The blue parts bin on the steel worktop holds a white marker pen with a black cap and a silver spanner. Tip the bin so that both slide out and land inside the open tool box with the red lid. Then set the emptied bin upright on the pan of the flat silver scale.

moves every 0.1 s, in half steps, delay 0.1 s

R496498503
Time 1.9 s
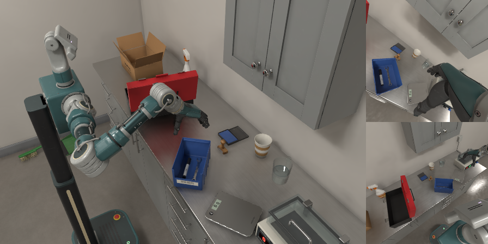C539 R496703494501600500588499547096t515488623i521606624m504606625r487607622l472604602e413691444

R500508512500502500500t500506501i500494501m500494500r500494500l500496502
R508526529498506498500t500511501i500489501m500488500r500488500l500491504
R510548549496512499500t500511501i500488501m500488500r500488500
R505566564494518499500t500512500i500488500m500488500r500488500l500496502
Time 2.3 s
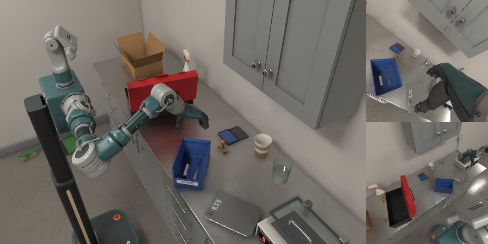C539 R498706498501600499589499545085t515497624i521596626m504597625r487597622l472598605e414692444

R497580574492522502500t500512500i500489500m500488500r500488500l501494503
R487588578492524502500t500512500i500490500m500488500r500488500l501489503
R481590577492524500500t500512500i500490500m500488500r500489500l500489502
R477592576492524500500t500509500i500496500m500498500r500495500l500491500
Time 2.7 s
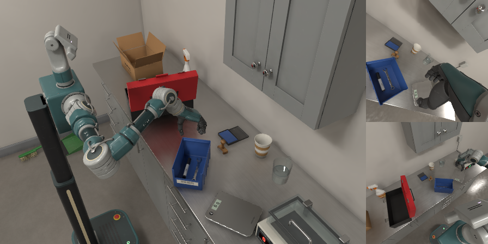C539 R497723512500600494595502530056t515511624i521582626m504582625r488582622l473587609e421696446

R472592573490526502500t500499500m500499500l500499500
R470594571490526502500t500501500i500498500m500498500r500498500l500496500
R465594570490528502500t501511498i500492499m500495499
R463592569490528502500t500502500i500497500m500498500l500498500
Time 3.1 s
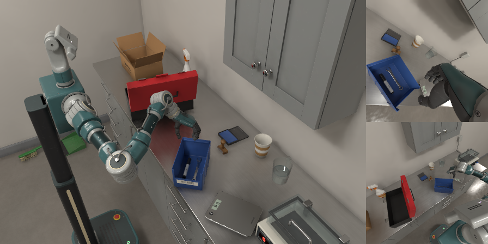C539 R493740525498599489599504515049t515515625i521579626m504579625r488578622l472582609e435714455

R462592565490528502500t500508499i500495499m500497499l500499500
R462596563491526504500t499496500i500502500m500500501
R464596556491526504500t500496500
R467590548493526504500e518558560
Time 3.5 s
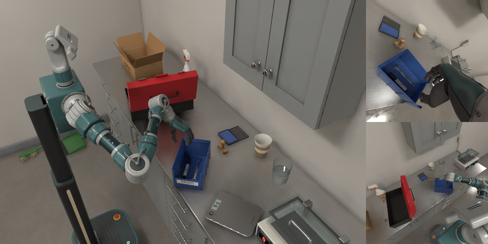C539 R486759538493598484600506495037t515522624i521573625m504575625r488577622l472579609e445732469

R474576534493522504500e515532542
R482560522495516503500m500500499e509516527
R490538510496510503500
R495516503
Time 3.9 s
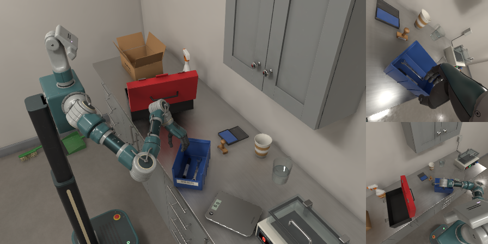C539 R481776545487597481597508478043t515517624i521576625m504576625r488577622l472579609e448741479

hold
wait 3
R496498503
hold
R495498503
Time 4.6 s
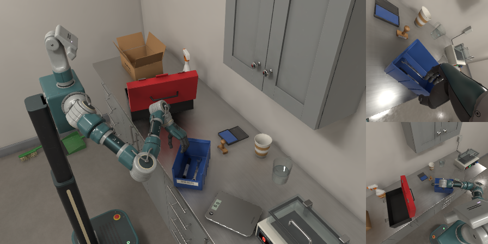C539 R481777546487597480597509477044t515517624i521576625m504576625r488577622l472579609e448742480

hold
R496498501
hold
R498502500t500503500i500497500m500497500r500496500l500497500
R494516499t500509500i500492500m500492500r500491500l500491500
R492532500t500501500i500500501m500501500r500495500l500495500
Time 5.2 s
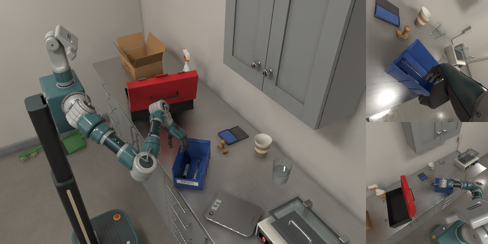C539 R481777546487597480597509478042t515518624i521575625m504575625r488576622l472578609e448742480

R492550500t500510498i500496499m500498499r500496500l500495500
R494562501t500501500i500497500m500497500r500497500
R496572501t500502501i500495500m500496501r500496500l500495500
R496574501t500500501i500496500m500496501
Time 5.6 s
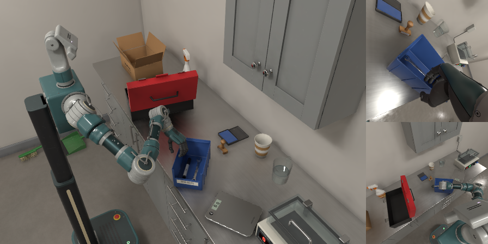C539 R480786545486597480597509477029t515526623i521569625m504571624r488568622l472571609e446745480

R496570501t500503500m500495500
R496562501t500506499i500496499m500498499
R496548501t501519494i500490497m500496498e493508497
R496534501t500501500i500501500m500499500
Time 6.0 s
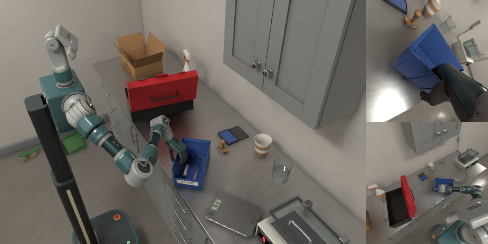C539 R480801546486597480597509478022t515528624i521565625m504566625r488566622l472567609e443750480

R496516501t501507498i500497499m500497499r500495500l500496500
Rt502513495i499492498m500494499r500499500l501500500
R496504499t502516494r500501500l500501500
Rt499488504i500506502m500503502
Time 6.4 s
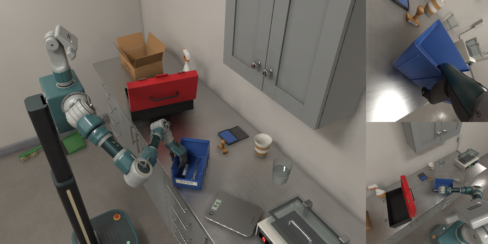C539 R480805546487597481597509477010t516537622i521561624m504563624r488563622l472565609e442750480

Rt498483505m500503502r500499500l500499500
Rt498487504m500498501r500494500l500495500
Rl500495500
Rm500495500r500494500l500495500
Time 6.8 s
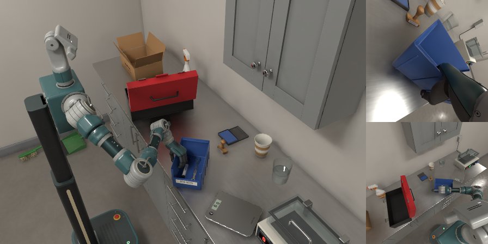C539 R480805546487597481597509478018t515530624i521564625m504563625r488564622l472566609e442750480

Rt500501500m500495500r500494500l500495500
Rm500501500r500497500
Rt502515496i500493498m500497498r500499499l500499500
Rt503527490i500487496m500495497
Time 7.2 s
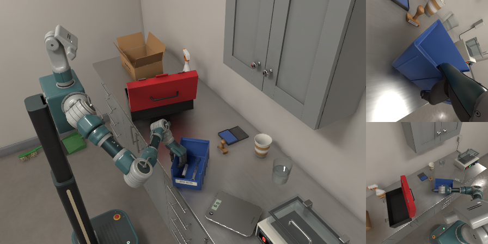C539 R480805546487597481597509478017t515529624i521565625m504557625r487556622l472558609e442750480

Rt504532485i500483494m500491496r500496498
Rt503522489i500489496r501496498l501500500
Ri499490496m501490496l501498500
R498486502t503522489i499489496
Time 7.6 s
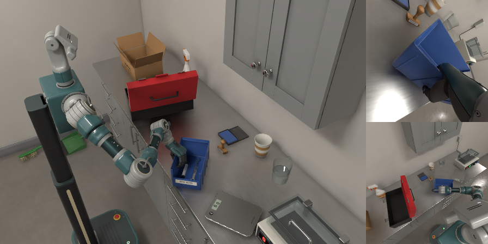C539 R480805546487597481597509478000t516543621i521556623m503556624r488556621l472558609e442750480

R505462505t503523489m501490496r500497499l500497500
R511426512500494498500i499488495m501489495
R510398520500486498500t503525487l500498500
R508380527500472498500t503526487i499489496m500489495l500498500
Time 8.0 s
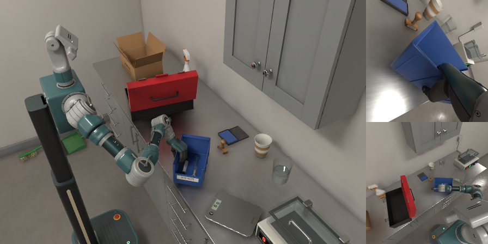C539 R482796547487597481598510480000t516542622i520555623m505555625r488555621l473555609e444749480

R504380528500458498500
R503390524499450496500e520448486
R500404520500448498500t503526486i500488495e514448479
R498414519502448498500
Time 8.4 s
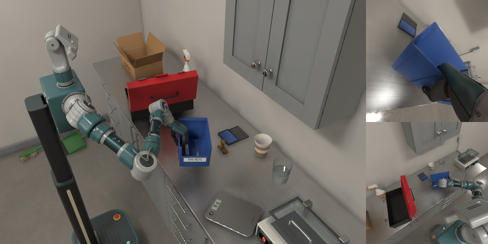C539 R483776551492597477599509505000t516542622i520555624m503555625r488555621l472554609e449740480

R497420517502446498500l500498499
R498422519502446498500
R498420521502448500500
R497420525500448500500
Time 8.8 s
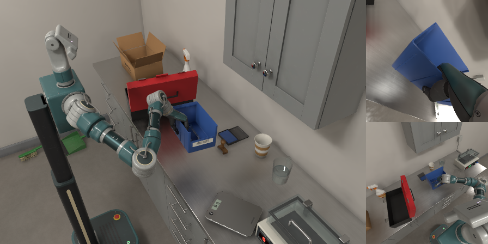C539 R484758555502597476589509545000t516542622i520555624m503554625r488554621l472552609e450732476

R495420527500448500500
R494420532498446502500
R493418534498448502500t503527486m502489494r500499500l500501500
R493418538496448503500
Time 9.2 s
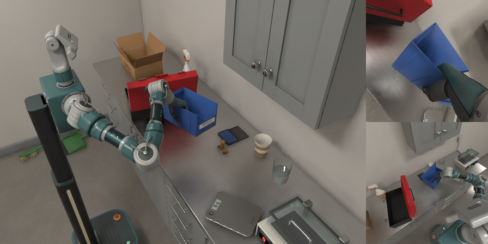C539 R483743560509597476566512574000t516542622i520555624m503554625r488554621l472553609e453726478

R490418541495448503500
R489418545493448504500
R485420548492448502500e533460561
R484420552490448502500e531442561
